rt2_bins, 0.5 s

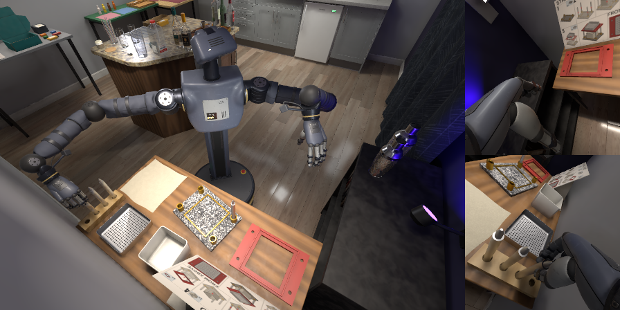R 403 -633 158, 0 0 -100, 68 73 0, 11, tips 15 35 125, 21 60 126, 4 61 125, -13 54 121, -28 56 109. L 478 305 315, 0 0 -100, -100 0 0, 96, tips 15 12 123, 21 -106 124, 4 -106 125, -13 -107 122, -28 -104 102. Base. Camera 972 -70 950, -65 11 -75, 19 98 -2

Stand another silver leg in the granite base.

0 136 147 170 129 129 131 255 128 128 128 128 127 127 128 128 128 128 128 128 128 128 128 128 128 128 128 128 128 0 128 128 128 128 128 128 128 128 128 128 128 128 128 128 128 128 128 128
